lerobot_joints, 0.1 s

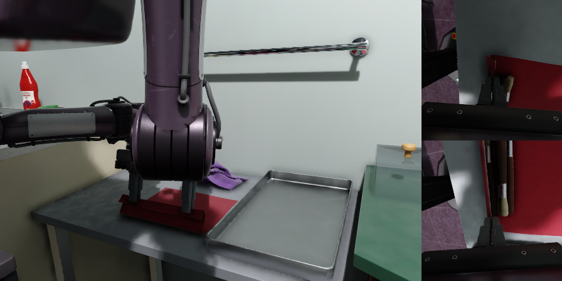R joints -1 -5 -28 86 14 -101 -73, 355 -33 775, -26 0 -97, 97 -3 -26, 2. L joints -5 0 -17 92 11 -102 -85, 359 127 774, -26 1 -97, 97 -3 -26, 2. Torso joints 811. Base. Camera -218 -392 1104, 86 44 -25, 44 -90 -4
{"right_j1.pos": -0.5, "right_j2.pos": -5.0, "right_j3.pos": -28.0, "right_j4.pos": 85.8, "right_j5.pos": 13.8, "right_j6.pos": -100.9, "right_j7.pos": -73.5, "right_grip.pos": 2, "left_j1.pos": -4.5, "left_j2.pos": -0.1, "left_j3.pos": -17.4, "left_j4.pos": 92.0, "left_j5.pos": 10.9, "left_j6.pos": -102.3, "left_j7.pos": -85.2, "left_grip.pos": 2, "t1.pos": 811.1, "forward.pos": 0.0, "left.pos": 0.0, "turn_left.pos": 0.0}

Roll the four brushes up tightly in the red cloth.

{"right_j1.pos": -0.9, "right_j2.pos": -4.6, "right_j3.pos": -28.4, "right_j4.pos": 87.3, "right_j5.pos": 13.8, "right_j6.pos": -101.2, "right_j7.pos": -73.2, "right_grip.pos": 3, "left_j1.pos": -4.9, "left_j2.pos": 0.2, "left_j3.pos": -17.6, "left_j4.pos": 93.4, "left_j5.pos": 10.9, "left_j6.pos": -102.5, "left_j7.pos": -85.0, "left_grip.pos": 3, "t1.pos": 811.1, "forward.pos": -0.2, "left.pos": -0.1, "turn_left.pos": 0.0}
